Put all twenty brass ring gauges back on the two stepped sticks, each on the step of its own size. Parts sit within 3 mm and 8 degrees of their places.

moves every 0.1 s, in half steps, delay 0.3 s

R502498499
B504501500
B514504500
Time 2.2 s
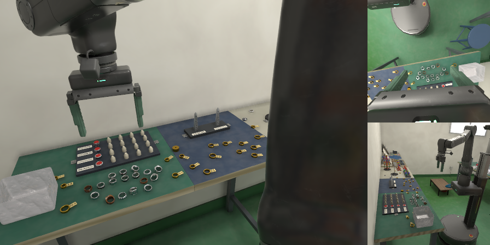C528 R459560356500600500404500472110e517469292

B528508500
B541511500
R497504507 B551513500
B556515500
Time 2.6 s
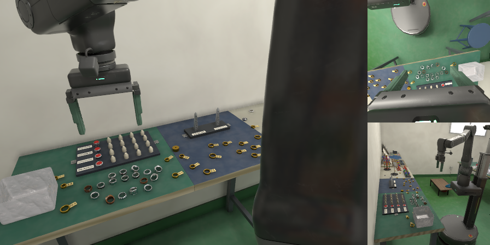C528 R458559357500600500404500472110e516469293

B558516500
B557515500
B551514500
B542511500
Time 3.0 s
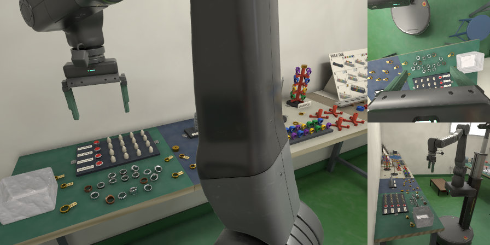C528 R445560379500600500404500472110e505469312

B531508500
B518505500
hold
hold
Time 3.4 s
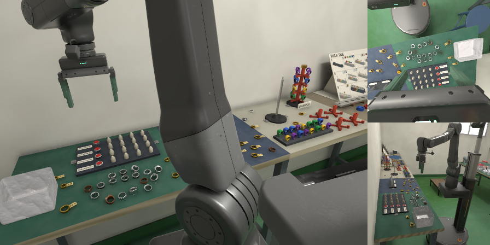C528 R434560396500600500404500472110e493469331

hold
hold
hold
hold
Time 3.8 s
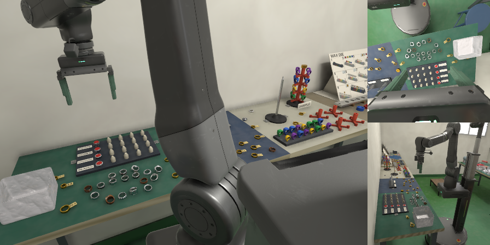C528 R432559399500600500404500472110e491468335

hold
R486506500500500500460
R464514501500500500460
R439528504497498500460
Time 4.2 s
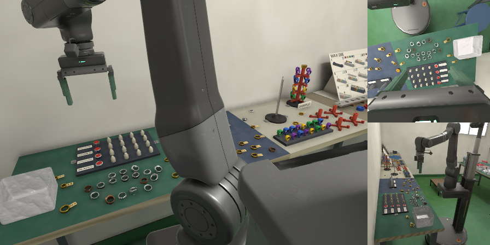C528 R432560400500600500404500472110e490469335

R422540504494498499460
R412552504493496497478
R407556505490494497500
R407558505489494498500
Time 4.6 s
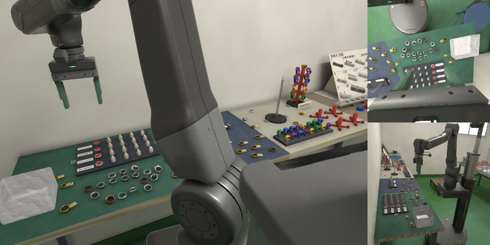C528 R423564401501600499404500471069e484471339

R409560504489494498500
R414562503489494498500
R414562503488494497500
R415564502488494497500
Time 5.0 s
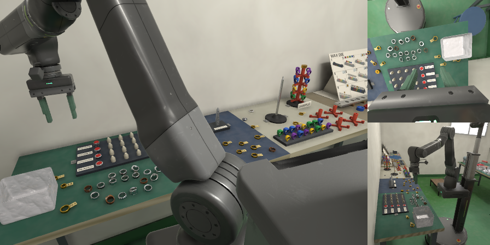C528 R402576402503600491405500468058e465480348

R417566501488492497500
R420570501488492497500
R422572497488494497500
R426576496488494494500
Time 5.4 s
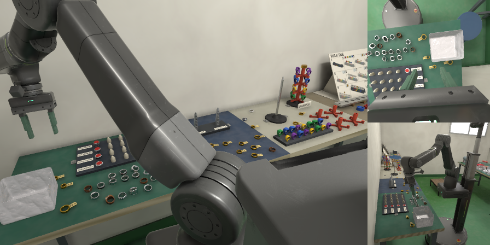C528 R383591403507598482407500463058e446495357

R431580493488492494500
R443588489488494497500
R457590484490494497500
R477580482494496499500
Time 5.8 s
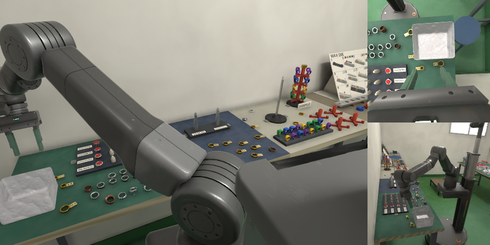C528 R368605403512596475409501459058e429517363

R495566479
R505542487
R506524491
R504512495
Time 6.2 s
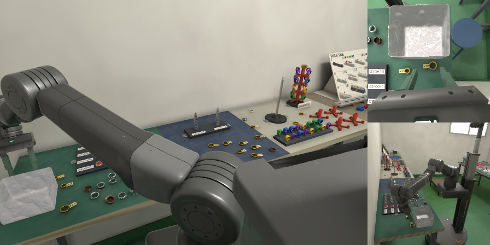C528 R357626400517593468411500455058e419540366

hold
R503500498
hold
hold
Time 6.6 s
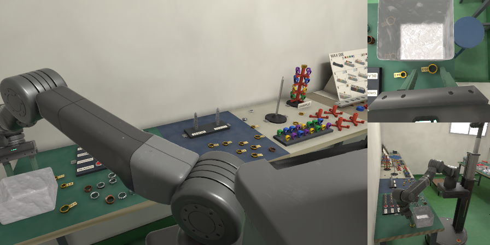C528 R358631398516593468411500455058e418541365

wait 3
R503496498
hold
R503496498
hold
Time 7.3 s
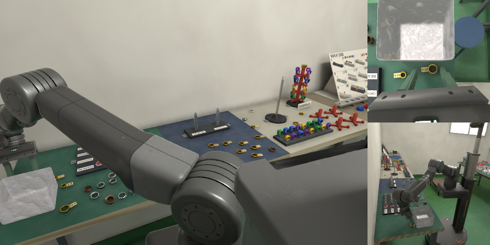C528 R358631398516594468411500455058e418541365

hold
R503514498
R504528495
R504532495499500498500
R502524496
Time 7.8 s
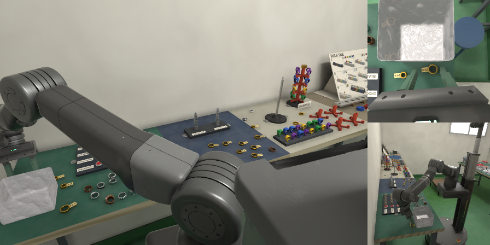C528 R358631398516594468411500455058e418540365

R502516499
R502506499
hold
R502500499501500502460
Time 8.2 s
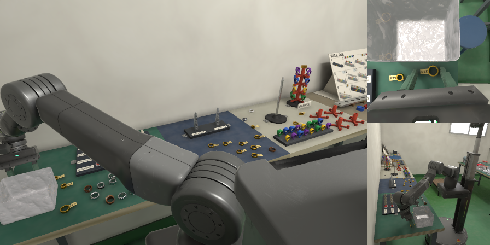C528 R359637397517593468411500455058e417544365

R502498499501500502460
R502498499500500500460
hold
R504498499500500500460
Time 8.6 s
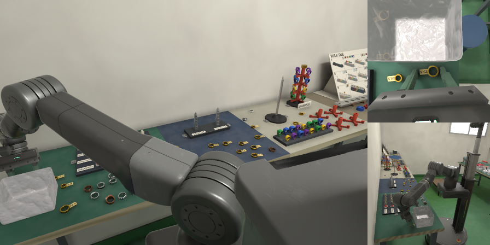C528 R358639397516593468411500455058e417545365

R504498499500500500490
R502498499500500500490
R502498499500500500490
hold
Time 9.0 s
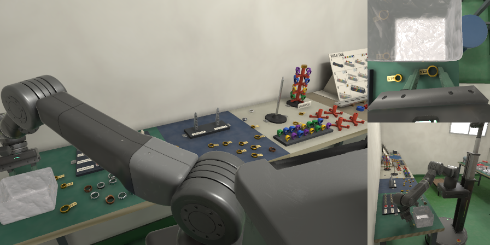C528 R358638397516593468411500455049e417545365

hold
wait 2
R500482503
R495464511
R492438520
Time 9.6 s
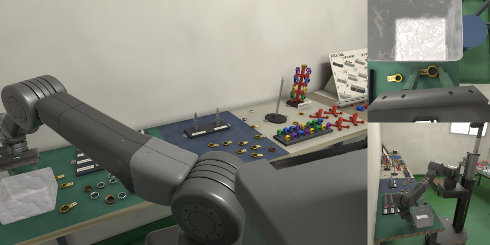C528 R359638397517593468411500455049e417545365

R494422526
R503418532
R518426536
R545440542500504500500
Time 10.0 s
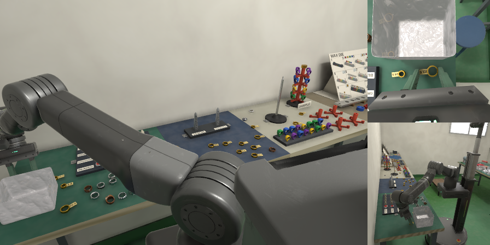C528 R357632400517593468411500455049e418544366

R569450549500506500500
R585460550500506500500
R588466550500504500500
R592472550500504500500
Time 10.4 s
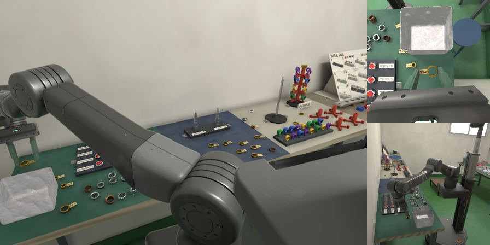C528 R361616408516593468410500456049e422538369

R594476548500504500500
R594478548500504500500
R593478547
R593478547502502499500
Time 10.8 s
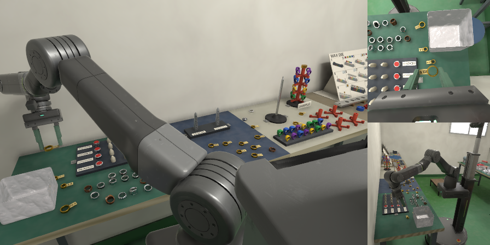C528 R380609419514593467409500459049e433523375

R591480545
R580484539
R565486532500500500500
R545490522
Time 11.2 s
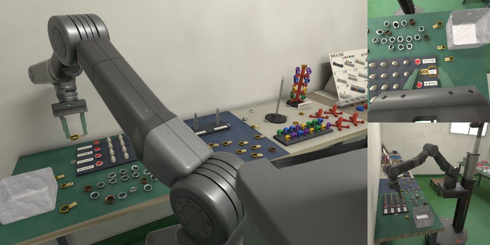C528 R400605429513593467408500461049e444514380

R528494512
R513496505
hold
hold
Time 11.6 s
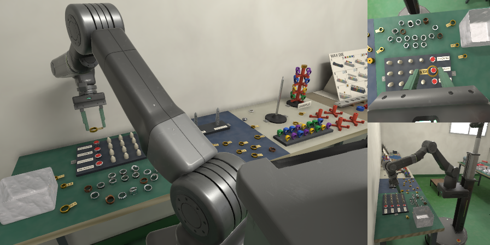C528 R413602436513593467408500462049e451510383

hold
B500498500
B501491500
R503498498 B502480500
B503470499
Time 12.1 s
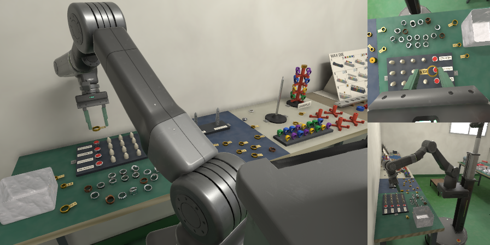C528 R415602437514593467408500462049e452509384

B503460499
B504452499
B505445500
B506440499
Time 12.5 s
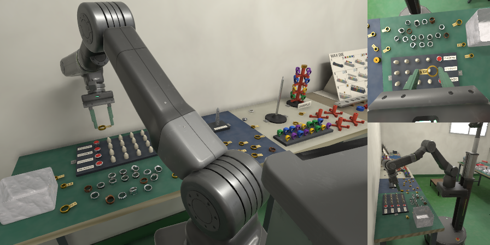C528 R422602440514593467408500462049e459509387

B506436499
B506433499
B506432499
B506433499
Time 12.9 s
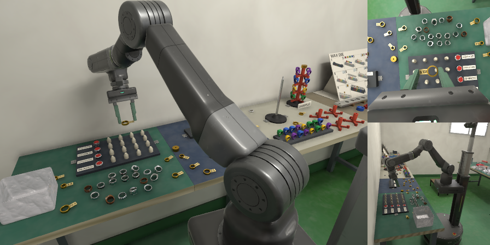C528 R444602448514593467407500462049e481509395

B506435499
B506439499
B505444499
B505451499
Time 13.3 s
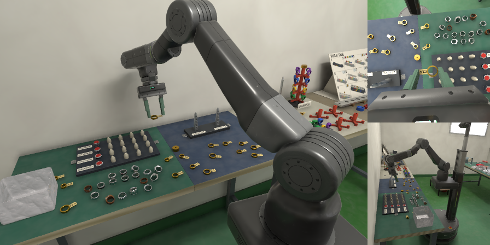C528 R468602458513593467407500462049e508509406

B504458499
B503467499
B502477500
B501488500
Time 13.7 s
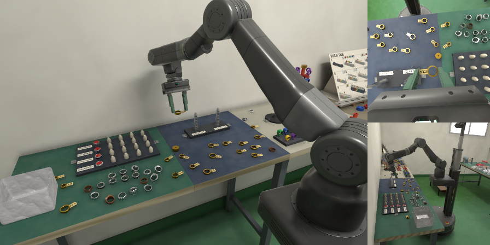C528 R495602469513593467407500463049e531509415

hold
hold
hold
hold
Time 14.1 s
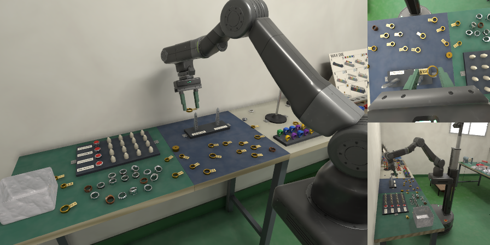C528 R505602472513593467407500463049e542509419

hold
R512490506
R523482515
R544486530
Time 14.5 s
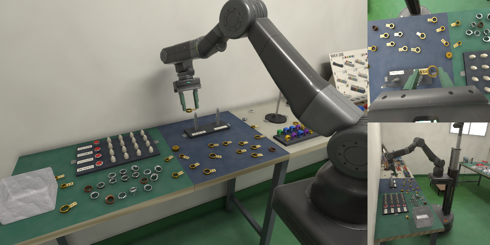C528 R505602472513593467407500463049e541509419

R561494545
R575502557
R583510561500498500500
R583516561
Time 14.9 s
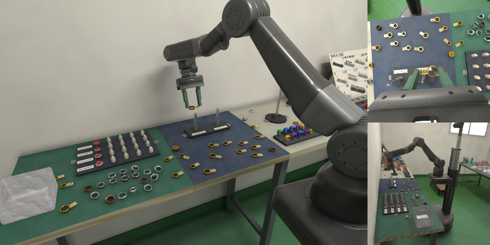C528 R510600476513593467407500463049e544509420

R579518559
R572520552
R559520541
R540516528
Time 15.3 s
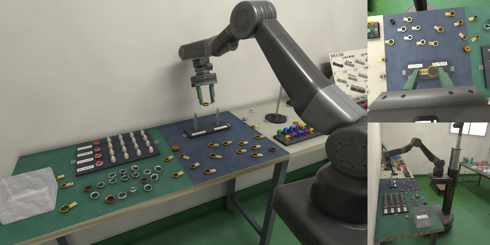C528 R524602487513593467407500462049e551512429

R523512515
R512508506
R507504503
R503502500
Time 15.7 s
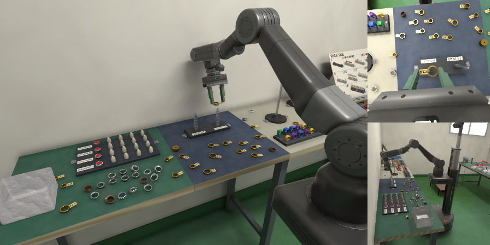C528 R538606498513593467407500462049e557516435

R502502499
hold
hold
hold
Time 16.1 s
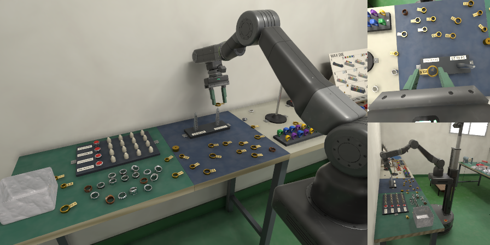C528 R541608499513593467408500462049e557518436

hold
hold
R499498498
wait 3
R503514498
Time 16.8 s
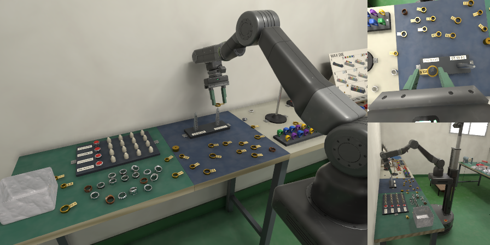C528 R541608499513593467407500462049e557518436

R503530498
R503552498
R502566499
R502574499
R500572497
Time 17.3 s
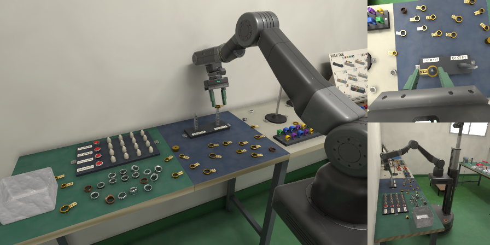C528 R541612499513593467407500462049e557519437

R500560497
R502544499503498500500
R502526499
R500514500500500500500
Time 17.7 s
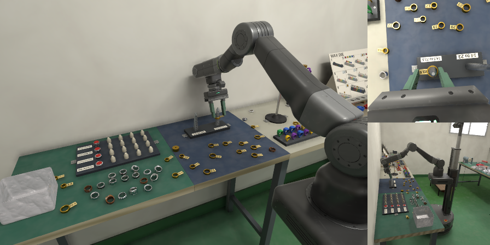C528 R541627499514593467407500462049e555527441

R500508500
R500504500500500500511
R500500500
hold
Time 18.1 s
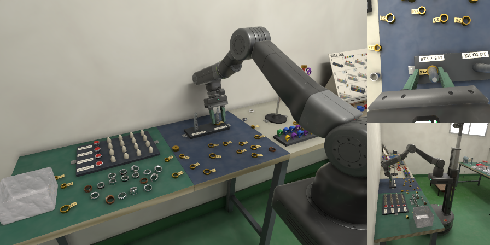C528 R541634499514594468408500461049e554530442

hold
hold
hold
hold
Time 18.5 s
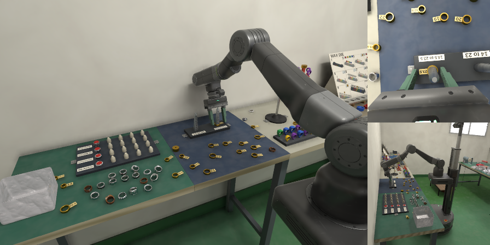C528 R541635499514593467408500461060e554531442

R500482493
R498468487501504502500
R495462472503516500500
R492468459504532502500
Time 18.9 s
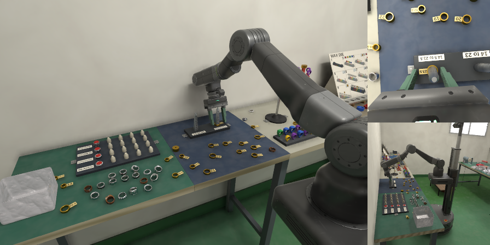C528 R541634499514593467408500461060e554531442

R491474450507552503500
R490480445507566503464
R490484445507572500500
R492488447509572499500
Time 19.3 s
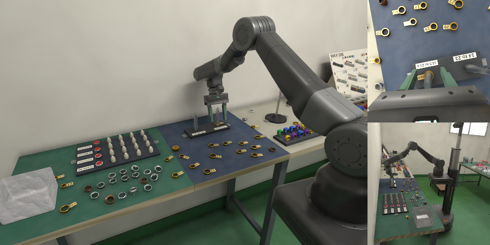C528 R539627493507594468403500478060e555522438

R490492445509572499500
R490494445508572497500
R492494444508572497500
R494496443507572495500
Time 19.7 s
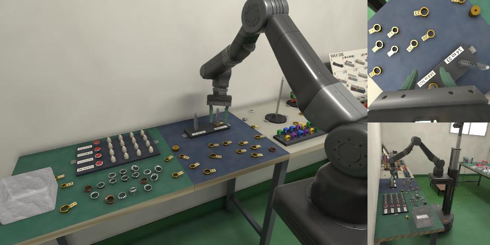C528 R537625483494596473403500524056e559508430

R494498440505572494500
R496500439505572494500
R496500436504572492500
R497502431503570490500
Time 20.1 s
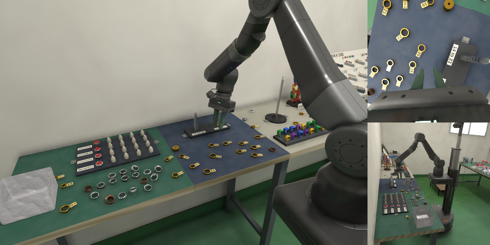C528 R534624469484598487434500575024e561497420

R496506426501568492500
R497510424501568492500
R496518422500560493500
R496524422499548496500
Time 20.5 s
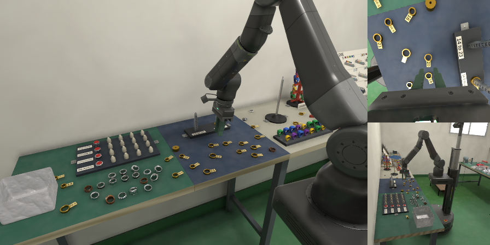C528 R533625455486599498481500598024e559490409

R498528440500530497500
R499526461499512498500
R500522480
R501514492
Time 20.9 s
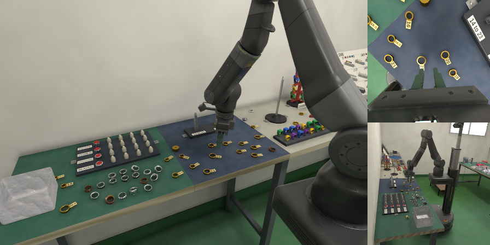C528 R532629441490600502518500598024e554487400

hold
hold
hold
R502502499500496500500
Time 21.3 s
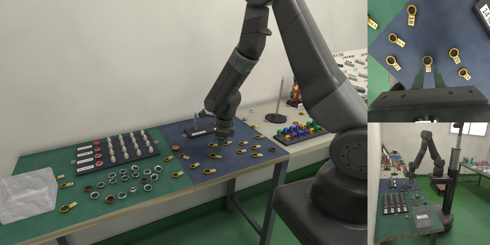C528 R531634435491600502523500597024e550490400

R503508498500490500500
R503512498500486500500
R504514499500484500500
R504516499
R502516499500496500500
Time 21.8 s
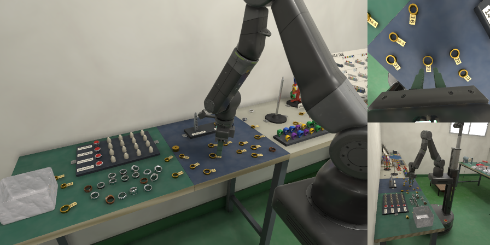C528 R532634435491600502520500598024e549490401

R502512499
R502508499
hold
hold
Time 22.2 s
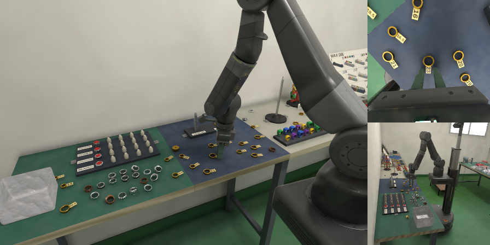C528 R532638435491600501512500599024e547493403

R502498499500500500476
hold
hold
hold
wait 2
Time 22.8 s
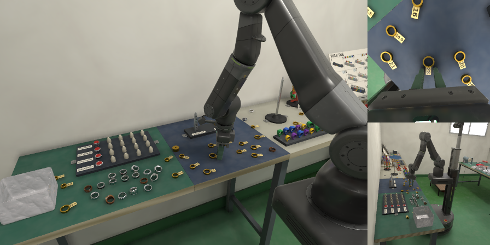C528 R532639435492600501512500599024e546494404

hold
hold
R502480499
R501460502
R498434514501498502500
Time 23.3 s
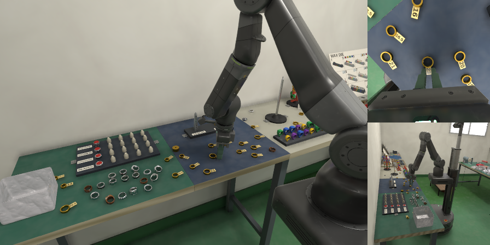C528 R532639435492600501512500599013e546494404

R494418529500496500500
R488418548500486500500
R482428564500478500500
R478440575500472500500
